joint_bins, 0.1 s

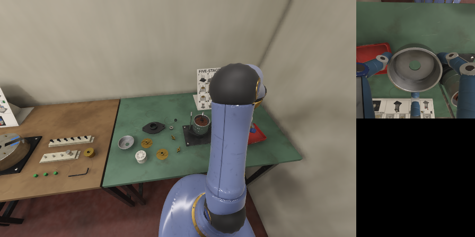R joints -7 25 -50 112 25 53 -115, 400 -227 1031, 0 0 -100, 50 86 1, 90, tips 0 -55 147, 45 25 147, -46 25 147. Torso joints 595. Base. Head -9 49. Camera 17 139 1617, 65 -10 -75, -15 -99 0

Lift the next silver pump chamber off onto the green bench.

138 136 137 132 137 117 118 135 128 128 128 128 128 128 128 128 128 128 128 128 128 128 128
